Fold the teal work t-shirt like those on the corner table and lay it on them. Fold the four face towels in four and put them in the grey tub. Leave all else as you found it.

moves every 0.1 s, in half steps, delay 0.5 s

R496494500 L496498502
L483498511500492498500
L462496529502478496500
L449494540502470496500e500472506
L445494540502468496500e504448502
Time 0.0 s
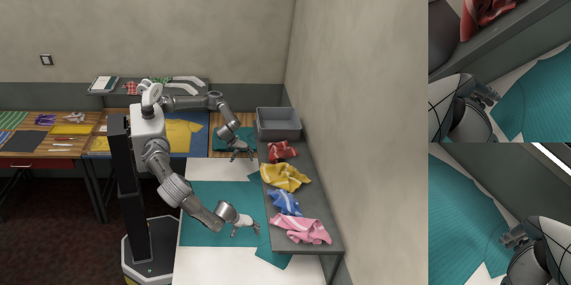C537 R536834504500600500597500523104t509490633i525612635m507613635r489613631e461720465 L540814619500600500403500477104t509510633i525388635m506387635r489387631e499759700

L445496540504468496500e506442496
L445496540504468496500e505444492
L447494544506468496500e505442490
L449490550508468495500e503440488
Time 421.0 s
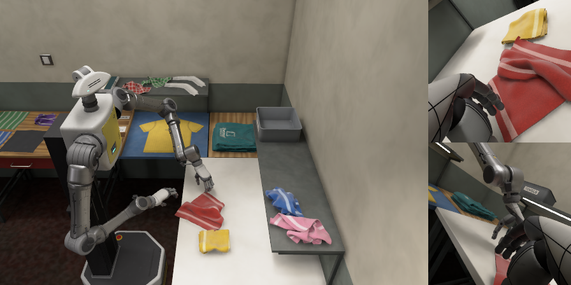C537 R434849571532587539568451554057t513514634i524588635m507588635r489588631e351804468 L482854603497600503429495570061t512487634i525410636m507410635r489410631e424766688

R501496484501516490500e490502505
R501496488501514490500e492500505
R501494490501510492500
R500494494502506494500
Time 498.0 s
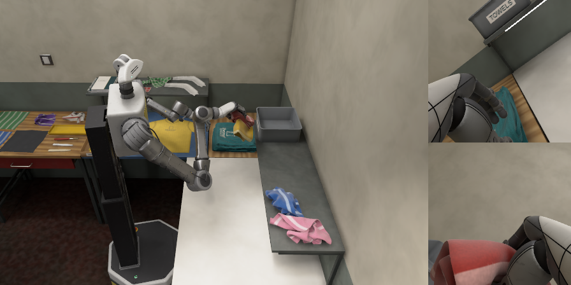C537 R537735620571567522564426519019t513519635i526554636m505556637r488558631e482785546 L482815701525597501403525494028t515471634i525427636m506427635r489427631e365767736

R498498496t506545486
Rt506545486
Rt506545486
Rt506545486
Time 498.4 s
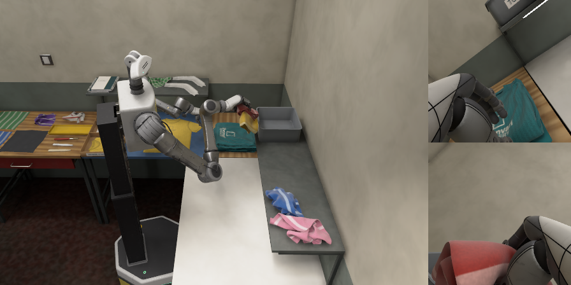C537 R544735635569568525563426524019t513519635i526554636m505556637r488558631e492785558 L484815713525597503404525489028t515471634i525427636m506427635r489427631e365767741

Rt506545486
Rt506545486
Rt506545486
Rt506545486
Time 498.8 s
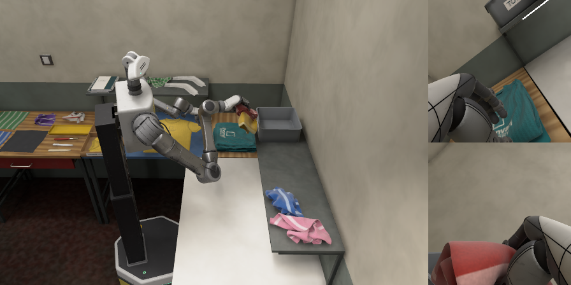C537 R542734634569567526563426523019t513519635i526554636m505556637r488558631e492785558 L483815712525597503404525489028t515471634i525427636m506427635r489427631e365767741

Rt506545486
R517496513500502500500t506545486
R542494529500510500500t506545486
R559492542498514498500t506545486e534460532
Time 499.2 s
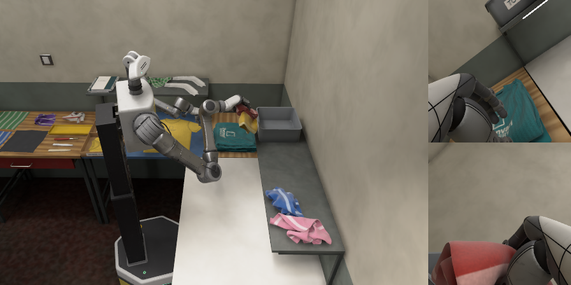C537 R543734634569567526563426523019t513519635i526554636m505556637r488558631e492785558 L484815712525597503404525489028t515471634i525427636m506427635r489427631e365767741

R563492546498514498500t506546486e546446523
R563492544500514498500t506546485e540448527
R561492542500514500500t506546485e540444527
R561492540500514500500t506546485e536444531
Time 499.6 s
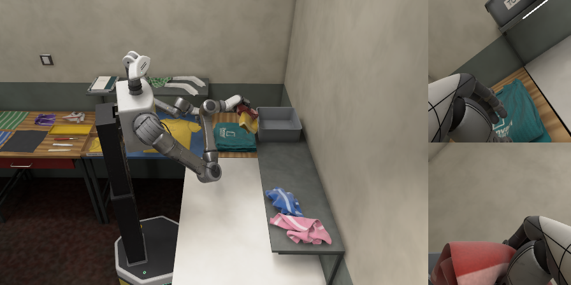C537 R544734636569568525564426523019t513519635i526554636m505556637r488558631e492784559 L484815712525597503404525489028t515471634i525427636m506427635r489427631e365767741

R563492538502514498500t506546485e531444534
R565496535502514498500t506546485e530442528
R570498527502514500500t506546485e526444530
R572502521502514500500t506546485e515456537
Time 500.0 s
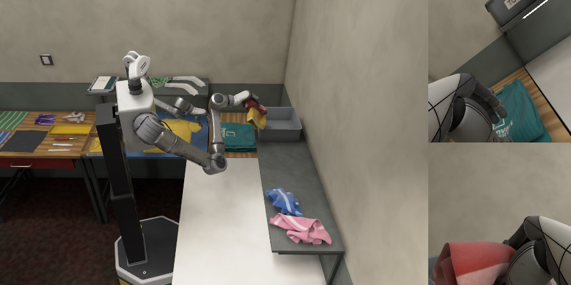C537 R558733645572567516565426516019t513519635i526554636m505556637r488558631e500775566 L484815713525597503404525489028t515471634i525427636m506427635r489427631e365767741

R572502521502516500500t506546485e507460546
R572502521502516498500t506546485e504460552
R570502521502514498500t506546485e502458554
R549500515502510500500t506546485e501464540
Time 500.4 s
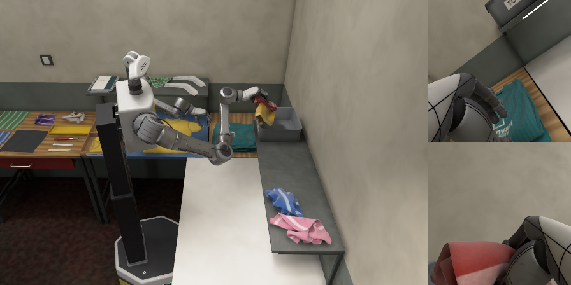C537 R573733654574567508566426509019t513519635i526554636m505556637r488558631e507763572 L484815713525597503404525489028t515471634i525427636m506427635r489427631e365767741

Rt506546485
Rt506546485
Rt506546485
R498498494504502498500t506546485
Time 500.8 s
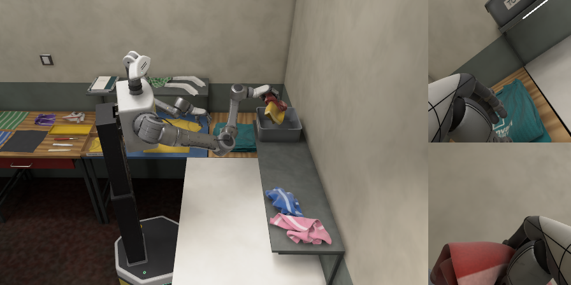C537 R589734658574567500567426502019t513519635i526554636m505556637r488558631e510754581 L484815712525597503404525489028t515471634i525427636m506427635r489427631e365767741

Rt506546485
Rt506546485
R498496498502504500500t506546485
Rt506546485
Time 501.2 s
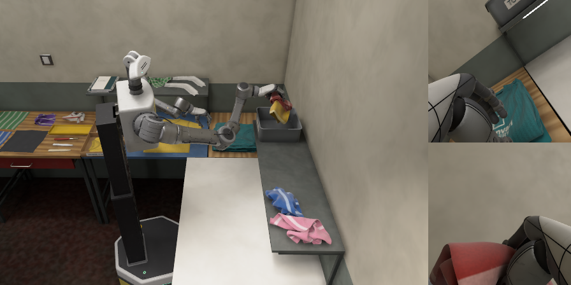C537 R596734661574567497567426499019t513519635i526554636m505556637r488558631e510750585 L484815713525597503404525489028t515471634i525427636m506427635r489427631e365767741

Rt506546485
Rt506546485
Rt506546485
Rt506546485
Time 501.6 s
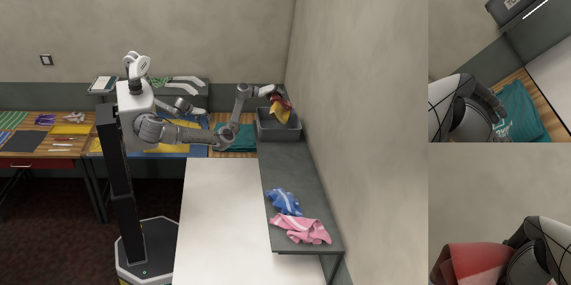C537 R596734661574567497567426498019t513519635i526554636m505556637r488558631e510750585 L484815712525597503404525489028t515471634i525427636m506427635r489427631e365767741

Rt506546485
R498498496t506546485
Rt506546485
R498498494t506546485
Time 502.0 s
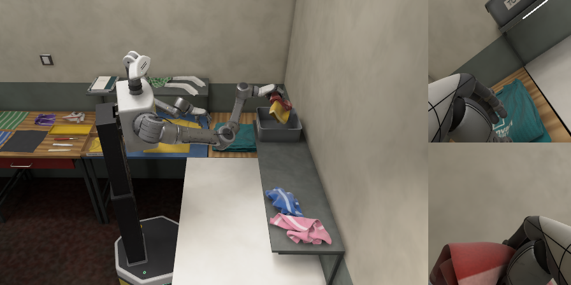C537 R596734661574567497567426498019t513519635i526554636m505556637r488558631e510750585 L484815712525597503404525489028t515471634i525427636m506427635r489427631e365767741

R499498490t506546485 B500500502
R503496484502504500500t506546485 B500500504
R503496480t506546485 B500500506
R504496474502506500500t506546485 B501500508
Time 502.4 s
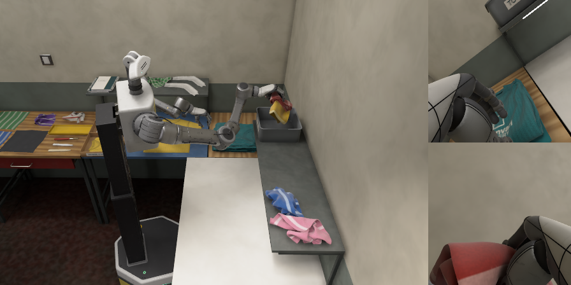C537 R596734661574567497567426498019t513519635i526554636m505556637r488558631e510750585 L484815712525597503404525489028t515471634i525427636m506427635r489427631e365767741

R506498468502506500500t506546485 B501500510
R507498461502506500500t506546485 B500500512
R509498455502508500500t506546485 B500500514
R509496451502510500500t506546485 B501500516
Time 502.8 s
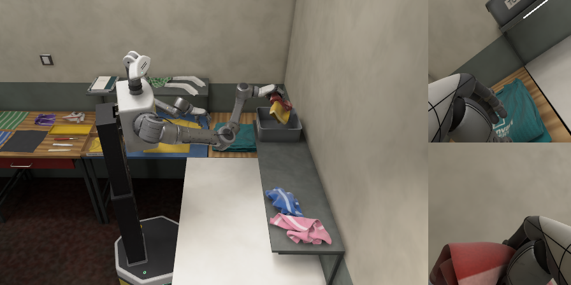C537 R596734660574567497567426497019t513519635i526554636m505556637r488558631e510750585 L483815713525597503404525489028t515471634i525427636m506427635r489427631e364767741

R510496447500510500500t506546485e508502473 B501500517
R514498443500510500500t506546485 B500500518
R514498441502510500500t506546485 B500500520
R511496435502510500500t506546485 B501500521
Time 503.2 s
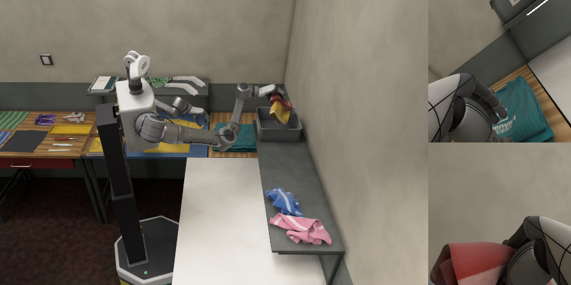C537 R596735660574567497567426497019t513519635i526554636m505556637r488558631e511752585 L480815716525597504404525486028t515471634i525427636m506427635r489427631e360767740

R513496433502510500500t506546485 B501500522
R517498433502512500500t506546485 B501501523
R517498431500512498500t506546485e511502461 B501501523
R515498429500512498500t506546485 B501500523
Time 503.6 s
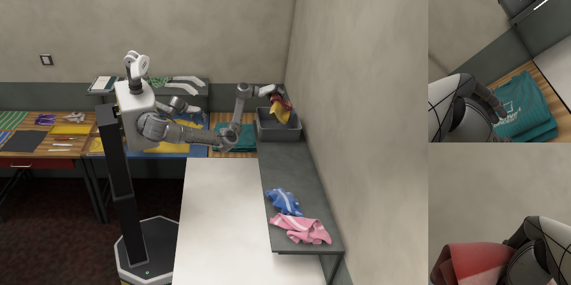C537 R596734660574567496567426497019t513519635i526554636m505556637r488558631e514753585 L474815720525597505405525481028t515471634i525427636m506427635r489427631e353767739

R515498427502512500500t506546485 B500500524
R517496425502512500500t506546485 B500500525
R515498427502512500500t506546485 B501500524
R515498431500512500500t506546485 B501500524
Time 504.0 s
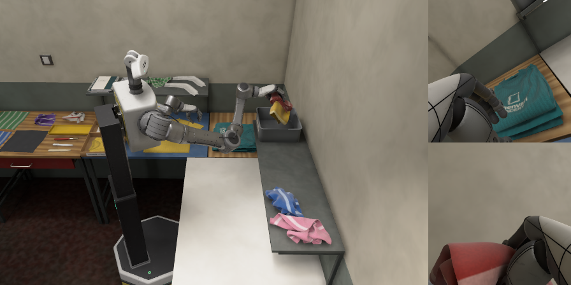C537 R596734660574567497567426497019t513519635i526554636m505556637r488558631e517756585 L466815726524597507407525475028t515471634i525427636m506427635r489427631e344767736

R517500433500512500500t506546485 B501500523
R517498433502512500500t506546485e509502461 B501500522
R515498435502510500500t506546485 B501500522
R514496437502510500500t506546485 B500500521
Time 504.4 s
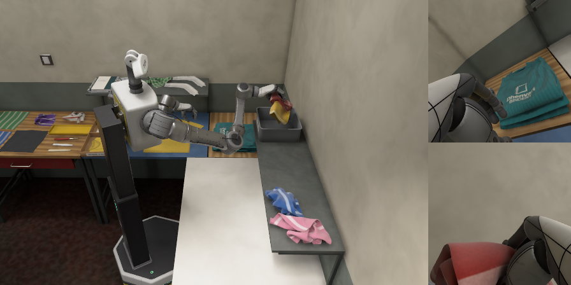C537 R596734660574567497567426497019t513519635i526554636m505556637r488558631e521758585 L458815731524597508409525468028t515471634i525427636m506427635r489427631e335767733

R512496441502510500500t506546485 B500500520
R512498445500510500500t506546485 B501500518
R512498449500510500500t506546485 B501500516
R513500455502508500500t506546485 B500500515
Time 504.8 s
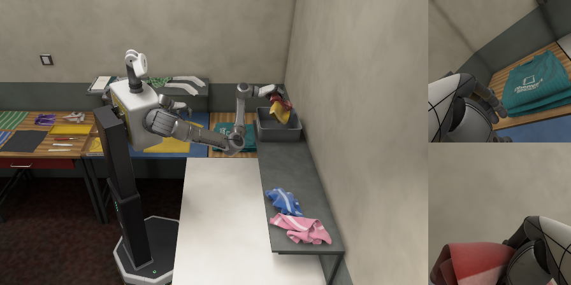C537 R596734660574567497567426497019t513519635i526554636m505556637r488558631e524760585 L449815736523597510411525462028t515471634i525427636m506427635r489427631e326767729

R509498459502508500500t506546485 B500500514
R505496464t506546485e507496479 B501500512
R506498470500506500500t506546485e505496482 B501500509
R506498475500506500500t506546485 B500500507
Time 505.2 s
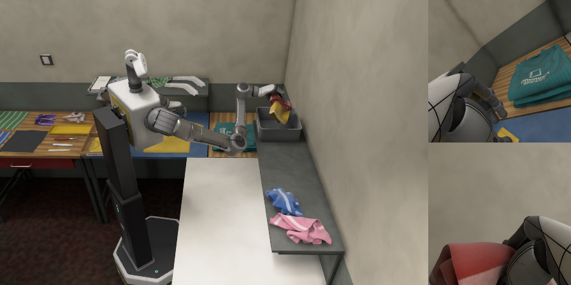C537 R596734660574567497567426497019t513519635i526554636m505556637r488558631e526761586 L441815739523597512414526457028t515471634i525427636m506427635r489427631e319767725

R503498482t506546485 B500500506
R501498488t506546485
R499498492t506546485
Rt506546485
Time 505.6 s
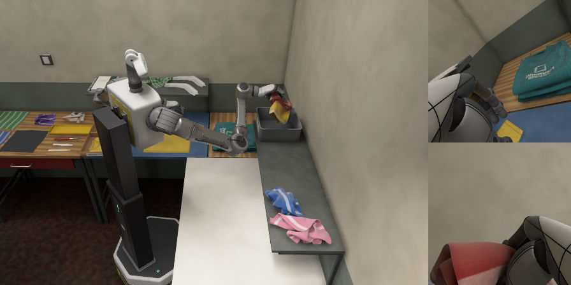C537 R596734660574567497567426497019t513519635i526554636m505556637r488558631e528762586 L435815741522597512415525453028t515471634i525427636m506427635r489427631e314767722

Rt506546485
Rt506546485
Rt506546485
Rt506546485
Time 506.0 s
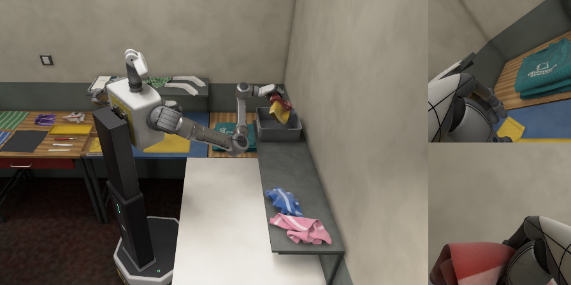C537 R596734660574567497567426498019t513519635i526554636m505556637r488558631e528762586 L433815742522597513416525452028t515471634i525427636m506427635r489427631e312767720

Rt506546485
Rt506546485
Rt506546485
Rt506546485
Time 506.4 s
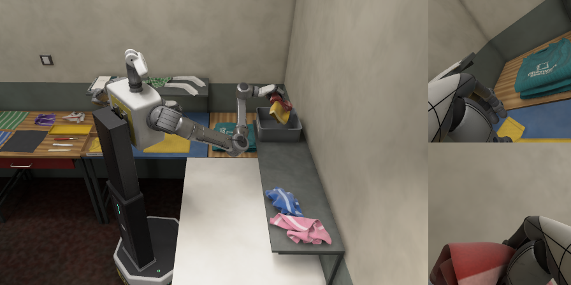C537 R596734660574567496567426498019t513519635i526554636m505556637r488558631e528762586 L433815742522597513416525452028t515471634i525427636m506427635r489427631e312767720

Rt506546485
Rt506546485
Rt506546485 L500494498
R498500496t506546485e496494498 L500486498e504490502
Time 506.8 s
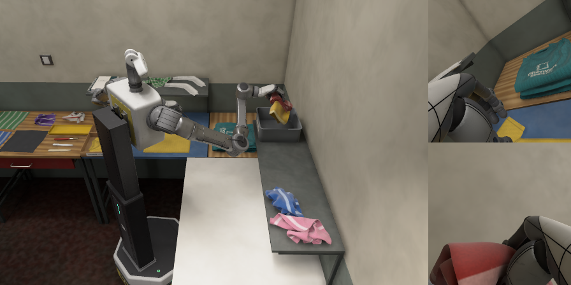C537 R596734660574567496567426498019t513519635i526554636m505556637r488558631e528762586 L433815742522597513416525452028t515471634i525427636m506427635r489427631e312767720

Rt506546485e494488496 L498476498e504478502
R500498496t506546485e492484497 L498470496e504472502
Rt506546485e492484497 L500468496e504470502
Rt506546485e492484497 L500470496e504472502
R498498498t506546485e494488498 L500476498e504478502
Rt506546485e496492500 L498484498e504488502
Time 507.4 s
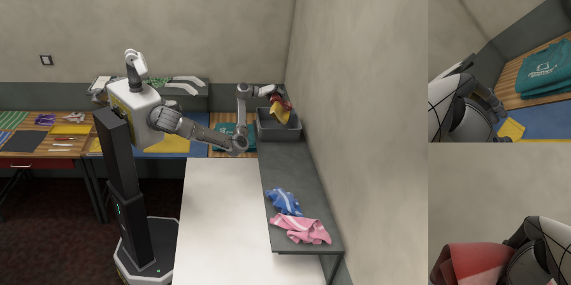C537 R596735660574567497567426498019t513519635i526554636m505556637r488558631e528761586 L433814742522597513416525452028t515471634i525427636m506427635r489427631e312766721

Rt506546485 Le504496504
Rt506546485
R500496496t506546485 L500498498
Rt506546485
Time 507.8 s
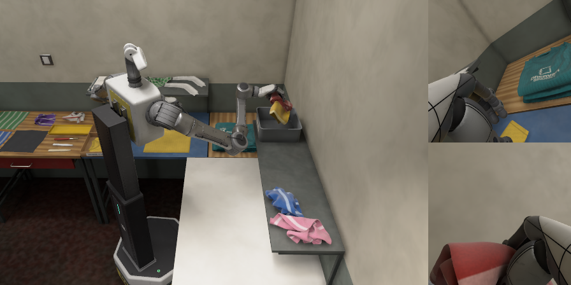C537 R596734660574567497567426498019t513519635i526554636m505556637r488558631e526758584 L433808742522597513416525452028t515471634i525427636m506427635r489427631e312759720

Rt506546485
Rt506546485
R500496496502502502500t506546485
R504494498503502512500t506546485
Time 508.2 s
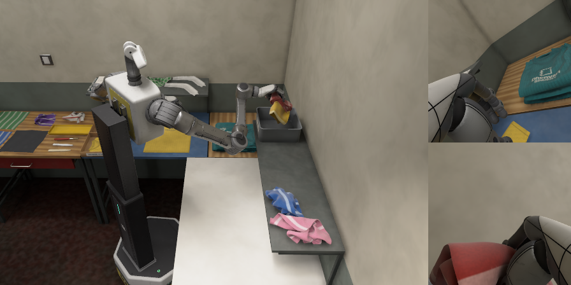C537 R596735660574567496567426498019t513519635i526554636m505556637r488558631e526757584 L433806742522597513416525452028t515471634i525427636m506427635r489427631e312757720

R508490497502502522500t506546485
R508490497502502526500t506546485
R510488497502500528500t506546486
R510488497502500528500t506546485
R510488497502502528500t506546485
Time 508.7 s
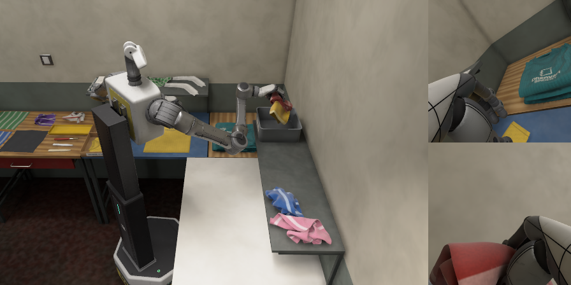C537 R596734660573568497568427497019t513519635i526554636m505556637r488558631e526757584 L433806742522597513416525452028t515471634i525427636m506427635r489427631e312757721

R510490497502502528500t506546485
R510490499502500528500t506546485
R510490497502500528500t506546485
R510492497502502528500t506546485
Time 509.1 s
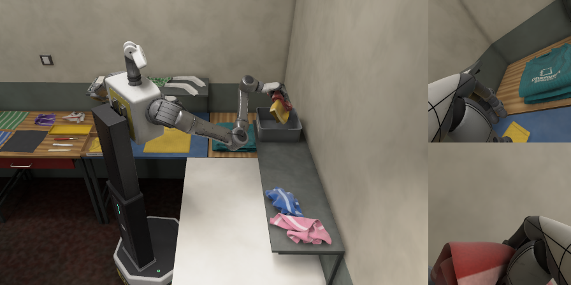C537 R598733660559581497581441497019t513519635i526553636m505555637r488558631e527754588 L433806742522597513416525452028t515471634i525427636m506427635r489427631e312757721

R508496497502502528500t506546485
R508498497502500528500t506546485
R508498495502500528500t506546485
R508500495500500528500t506547485
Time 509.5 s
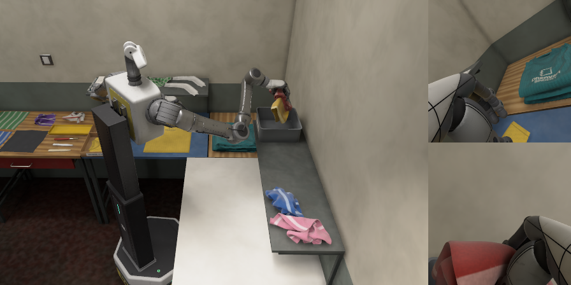C537 R600732661541591499591459496019t513519635i526553635m505555636r488558631e529748594 L433806742522597513416525452028t515471634i525427636m506427635r489427631e312757720

R508502495500500528500t506547485
R508500497502500526500t506547485
R508500497502500528500t506547485
R508500497502500528500t506547485
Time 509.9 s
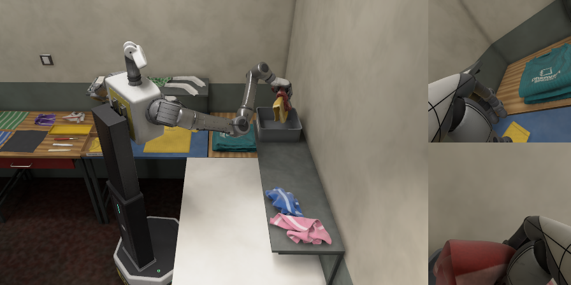C537 R601732661522598500597478495019t513518635i526553635m505555636r488558631e530742600 L433806742522597513416525452028t515471634i525427636m506427635r489427631e312757720

R508502497500500528500t506547485
R506502496500500526500t506547485
Rt506547486
R500498496t506547486
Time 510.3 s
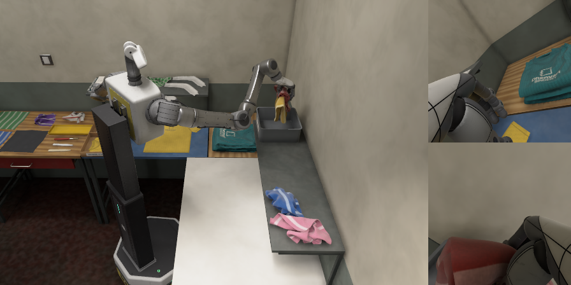C537 R602733661502600501600498495019t513518635i526553635m505555636r488558631e531736604 L433806742522597513416525452028t515471634i525427636m506427635r489427631e312757720

R500498496500500502500t506547485
Rt506547485
Rt506547485
R498498496500500502500t506547485
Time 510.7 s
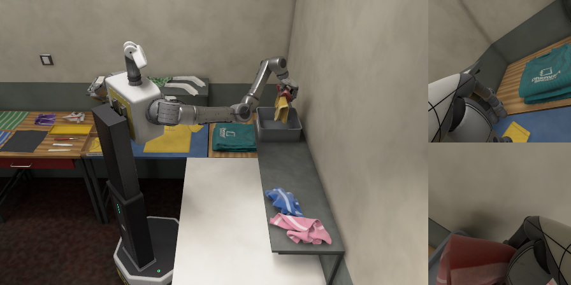C537 R603734661484599501599516495019t513518635i525552635m505554636r488558631e532727609 L433806742522597513416525452028t515471634i525427636m506427635r489427631e312757720

Rt506547485
Rt506547485
Rt506547485
Rt506547485
Rt506547485
Rt506547485
Rt506547485
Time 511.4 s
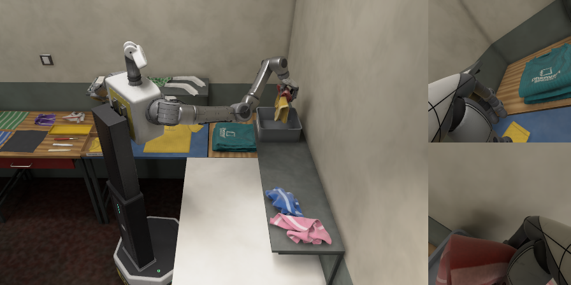C537 R603734661483599501598517495019t513518636i525552635m505554636r488558631e532726609 L433806742522597513416525452028t515471634i525427636m506427635r489427631e312757720

Rt506547485
R494508496500500506500t506547485
R484526495501500512500t506547485
R477542494499500514500t506547485
R477546492499498514500t506547485
R475544494501500514500t506547485e493524490
R471542494501500514500t506547485e493524492
R470540494501500512500t506547485
R468540496501500512500t506547485
R470540498499500510500t506547485
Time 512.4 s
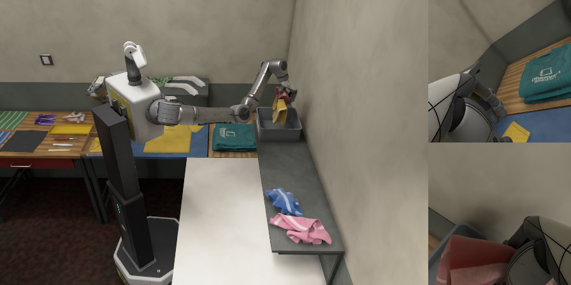C537 R600739660478597501597522495019t513518636i525552635m505554636r488558631e531730609 L433806742522597513416525452028t515471634i525427636m506427635r489427631e312757720

R472540498499500510500t506547485
R474544496501500510500t506547485
R476544496501500508500t506547485
R482534495501500508500t506547485
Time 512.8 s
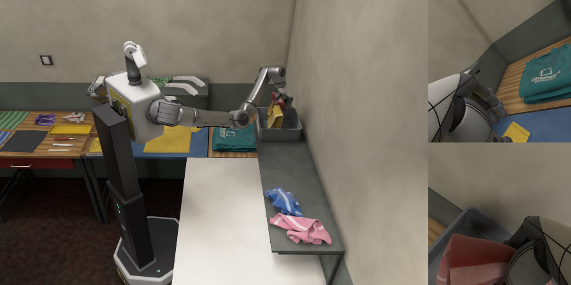C537 R595749660470595502595530496019t513518636i525552635m505554636r488558631e529737607 L433806742522597513416525452028t515471634i525427636m506427635r489427631e312757720

R492516497t506547485
Rt506547485
Rt506547485
Rt506547485
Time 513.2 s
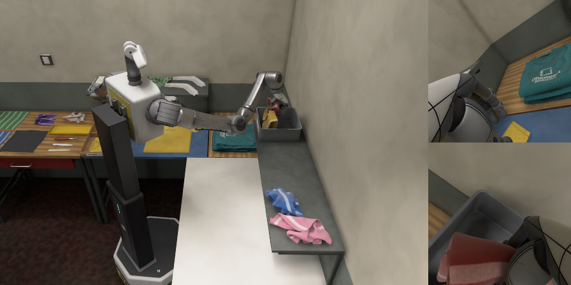C537 R588758660465594502593535496019t513518636i525552635m505554636r488557631e526745606 L433806742522597513416525452028t515471634i525427636m506427635r489427631e312757720

Rt506547485
R498498496t506547485
R498496494t506547485
Rt506547485
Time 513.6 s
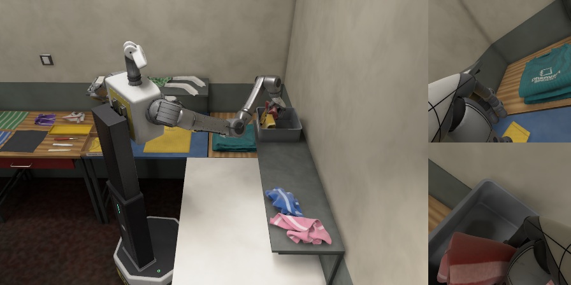C537 R586763660462593502593538496019t513518636i525552635m505554636r488557631e525748606 L433806742522597513416525452028t515471634i525427636m506427635r489427631e312757720

R498498496t506547485
Rt506547485
Rt506547485
Rt506547485
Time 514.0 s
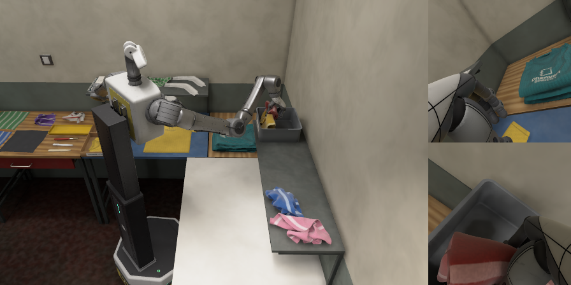C537 R586763660462593502593538496019t513518636i525552635m505554636r488557631e525748606 L433806742522597513416525452028t515471634i525427636m506427635r489427631e312757720

Rt506547485
R506510498t506547485
R516526497500500504500t506547485
R522532496501500508500t506547485
R522526496501500508500t506547485
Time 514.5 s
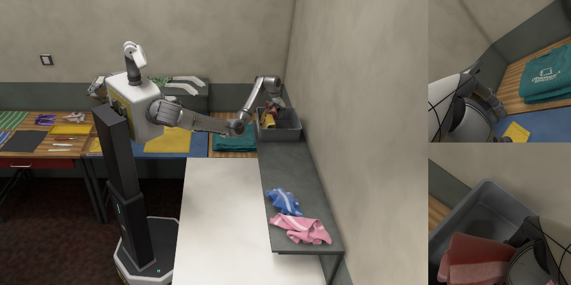C537 R586763660462593502593538496019t513518636i525552635m505554636r488557631e525748606 L433806742522597513416525452028t515471634i525427636m506427635r489427631e312757720

R520520497501500508500t506547485
R520520497501500508500t506547485
R520520497501500508500t506547485
R518518497500500506500t506547485
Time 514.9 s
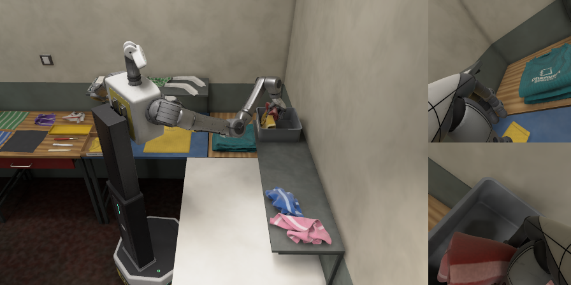C537 R587766660462592502592538496019t513518636i525552635m505554636r488557631e525748606 L433806742522597513416525452028t515471634i525427636m506427635r489427631e312757720

R516516495500500506500t506547485
R516516495t506547485
R516518497500500504500t506547485
R518522497t506547485
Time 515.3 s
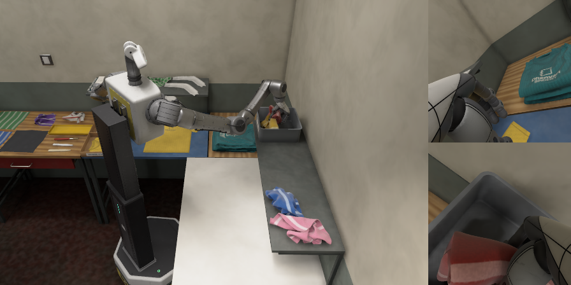C537 R592772660456590502590544496019t513518636i525552635m505554636r488557631e526744607 L433806742522597513416525452028t515471634i525427636m506427635r489427631e312757720

R512514497t506547485
Rt506547485
Rt506547485
R498502496t506547485
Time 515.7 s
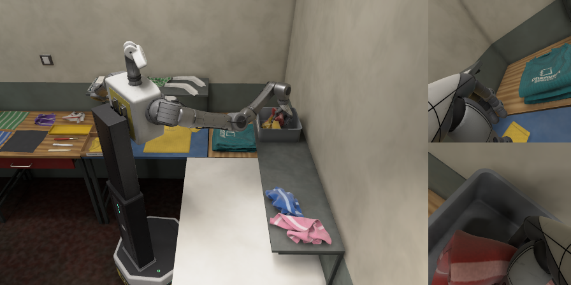C537 R596776660453588502588547496019t513518636i525552635m505554636r488557631e527740609 L433806742522597513416525452028t515472634i525427636m506427635r489427631e312757720

R498502496502500500500t506547485
R498500496t506547485
Rt506547485
Rt506547485
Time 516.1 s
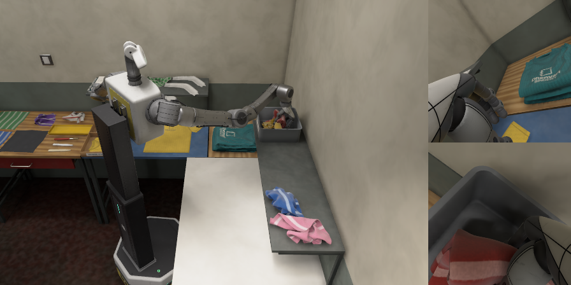C537 R599779660452588501588548496019t513518636i525552635m505554636r488557631e528737611 L433806742522597513416525452028t515471634i525427636m506427635r489427631e312757720

Rt506547485
R498500498500500498500t506545486i495483492m501489494r500498499
R498498498500500496500t504532492i499501500m502502498r500507501
R498498498500500496500t501512498i501518501m501517500r500519501
